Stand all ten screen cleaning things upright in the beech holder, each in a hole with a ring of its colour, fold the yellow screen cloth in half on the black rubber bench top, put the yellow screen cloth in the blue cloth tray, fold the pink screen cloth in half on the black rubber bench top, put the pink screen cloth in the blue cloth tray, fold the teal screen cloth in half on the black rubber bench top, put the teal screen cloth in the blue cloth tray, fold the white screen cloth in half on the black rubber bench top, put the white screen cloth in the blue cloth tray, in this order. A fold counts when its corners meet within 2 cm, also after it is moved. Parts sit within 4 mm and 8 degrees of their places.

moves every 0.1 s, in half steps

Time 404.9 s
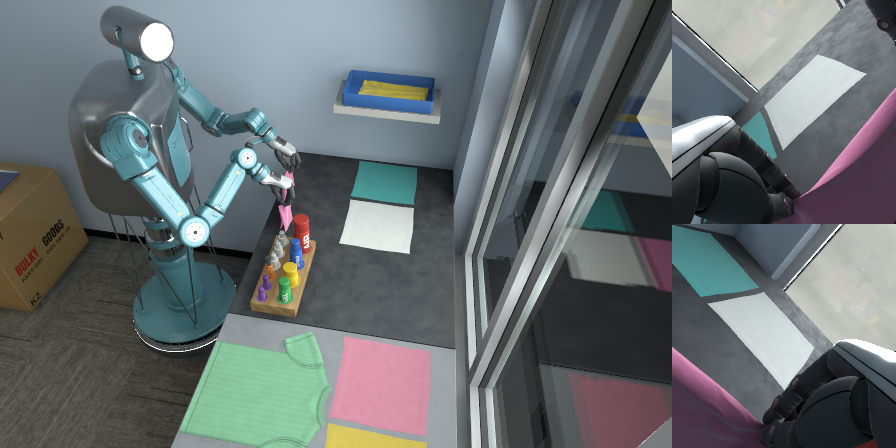C543 R454764560507600500600493497000t515540625i521553626m504549624e389747505 L454764607507600499402507517000t508451622i517445626m504438625e379746659

R485494502500498500500 L478494502500498500500
R489498502 L485498502500498500500
R494498502 L491498501
R497500499
hold
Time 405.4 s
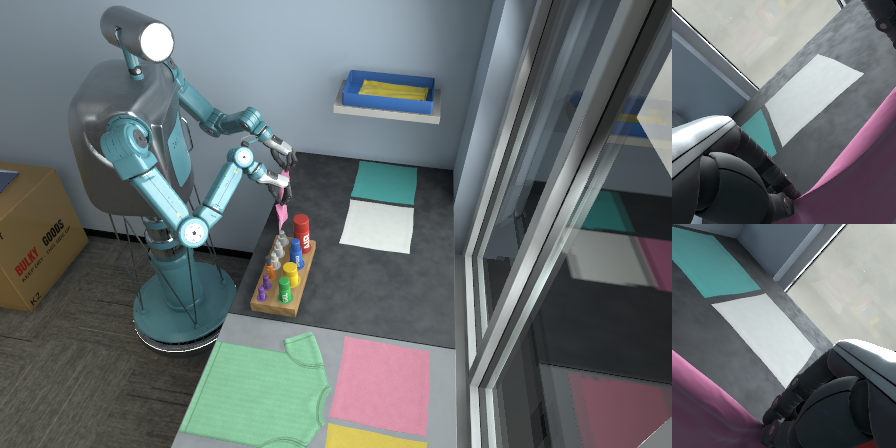C543 R452763561507600500600493498000t515540625i521553626m504549624e388748505 L450763607507600499402507516000t508451622i517445626m504438625e377747660

hold
R500500500
hold
hold
hold
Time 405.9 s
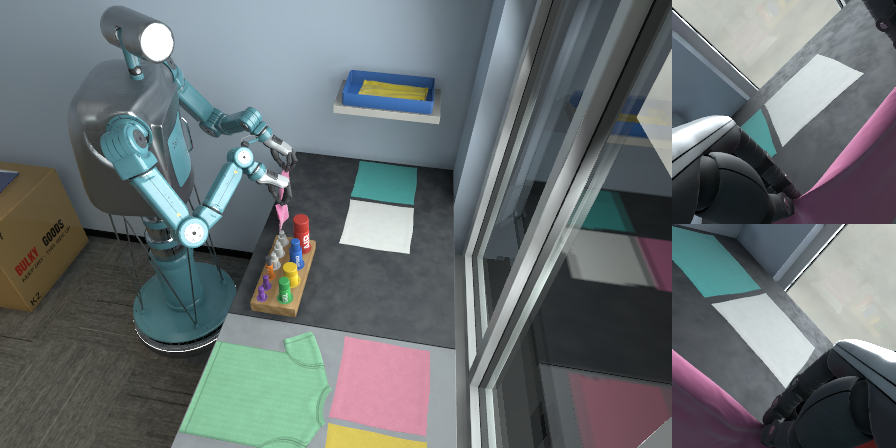C543 R452763561507600500600493498000t515540625i521553626m504549624e388748505 L450763607507600499402507516000t508451622i517445626m504438625e377747660

hold
hold
hold
hold
hold
